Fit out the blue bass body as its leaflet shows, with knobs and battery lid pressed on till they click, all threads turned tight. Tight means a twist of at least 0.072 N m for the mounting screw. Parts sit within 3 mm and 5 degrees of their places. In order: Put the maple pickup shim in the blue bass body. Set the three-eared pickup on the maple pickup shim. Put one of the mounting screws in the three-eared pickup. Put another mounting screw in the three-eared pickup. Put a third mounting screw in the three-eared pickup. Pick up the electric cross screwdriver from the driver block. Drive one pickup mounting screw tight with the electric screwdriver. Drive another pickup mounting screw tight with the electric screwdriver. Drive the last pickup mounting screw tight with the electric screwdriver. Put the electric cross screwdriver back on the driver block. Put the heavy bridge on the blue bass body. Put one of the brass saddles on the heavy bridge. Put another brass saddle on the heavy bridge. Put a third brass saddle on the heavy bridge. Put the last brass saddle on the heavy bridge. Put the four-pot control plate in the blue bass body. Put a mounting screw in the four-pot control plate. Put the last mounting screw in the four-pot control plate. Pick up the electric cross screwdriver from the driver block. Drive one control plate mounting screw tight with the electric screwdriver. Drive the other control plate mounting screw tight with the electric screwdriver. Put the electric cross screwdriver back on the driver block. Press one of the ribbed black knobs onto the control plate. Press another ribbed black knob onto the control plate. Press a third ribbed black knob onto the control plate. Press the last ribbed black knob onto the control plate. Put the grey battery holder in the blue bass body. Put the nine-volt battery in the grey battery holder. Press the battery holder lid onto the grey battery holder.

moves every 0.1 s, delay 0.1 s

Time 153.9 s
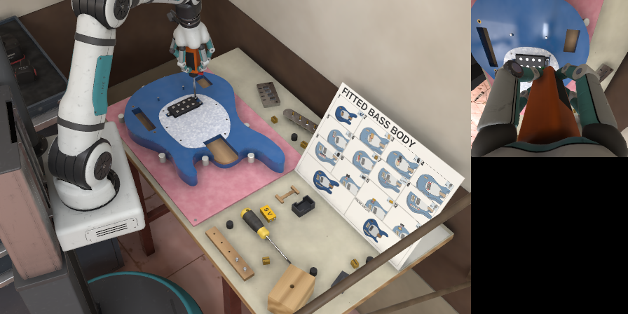C548 R460792609500600500597500477036t500470645i527493645m511521644r487520645l476491644e423682526

R499499498500496500500t501532481i461517468m479470473l541505470
R499496497
R500487494501501500500t501532481i462515469m482469474r516463470l542508469
R503478488
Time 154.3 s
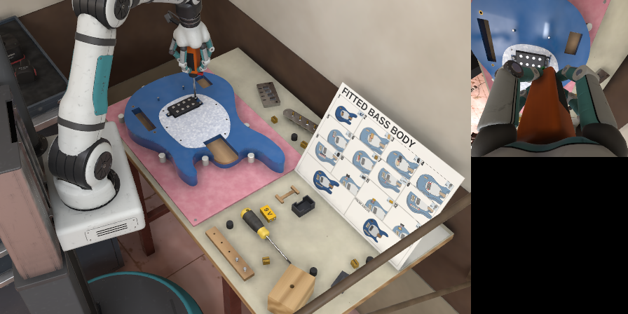C548 R460792608500600500599500484037t500469645i526495645m508521643r483519645l475490645e423681525

R510474473501503500500t500532481i461509470m484467472r526469469l540516468
R517476457500504500500
R521482447499505499500
R520491447499505499500
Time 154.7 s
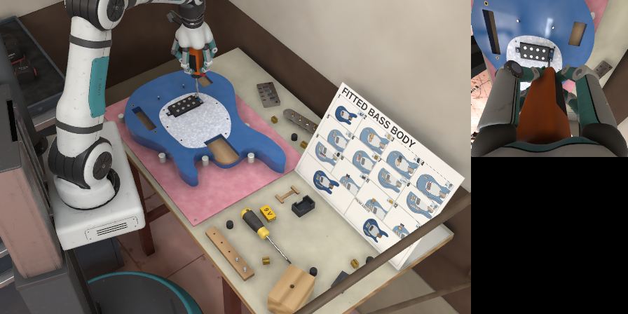C548 R466783592500600501598501480036t500470645i525495644m507522643r484520645l474491646e421675512

R520496449499504500500
R520497450499504500500
R520497449499504499500
R519496448500503499500
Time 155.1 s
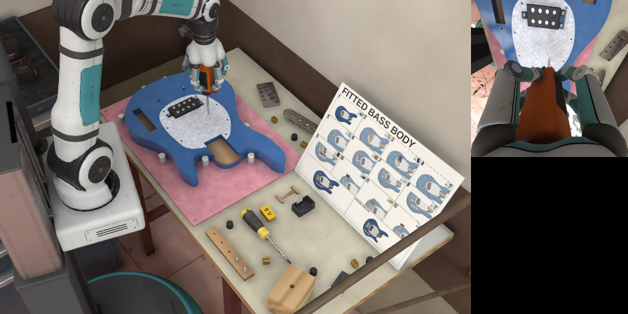C548 R473783573500600501597501475036t500470645i525495644m507522643r484520645l474491646e418671500

R519496448500503500500t500531482i462510471r524467469l541513468
R519496448499504500500
R520496448499504500500
R520496448500503500500
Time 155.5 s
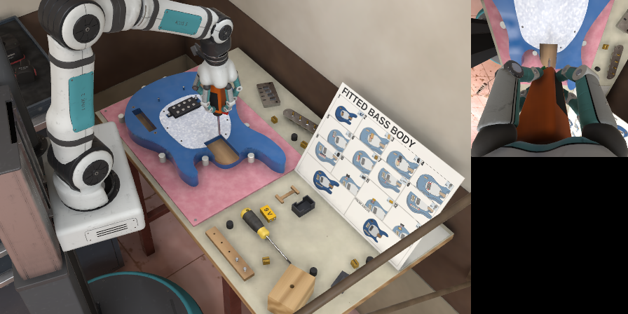C548 R482782551500600501595501470036t500470645i525495644m507522643r484520645l474491646e414669491

R520496449500503499500
R519496449499503499500
R519497448499503500500
R520497448499504500500
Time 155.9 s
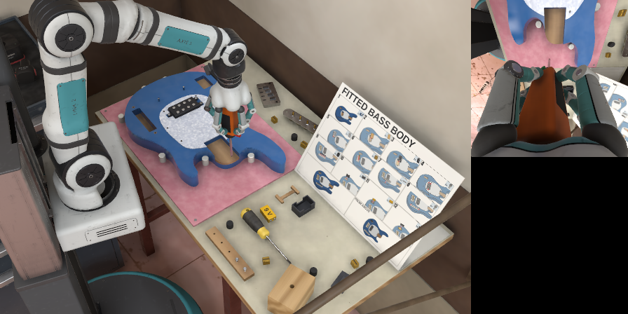C548 R490781529500600501594501465036t500470645i525495644m507522643r484520645l474491646e412669486

R521496448499504500500
R520496448499503499500
R520496448499503499500
R520496449499503500500
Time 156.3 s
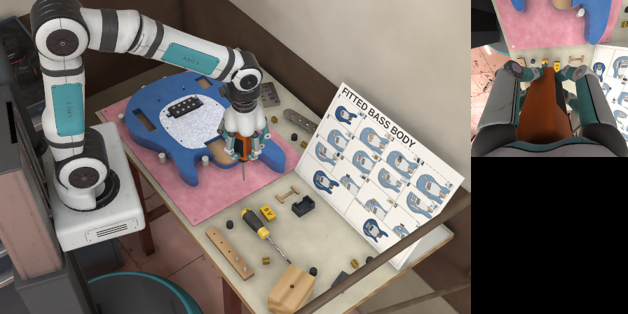C548 R499780506500600501592500460036t500470645i525495644m507522643r484520645l474491646e413669485

R520497449499504500500
R520497448499504500500
R520497448500503500500
R521496448500503499500
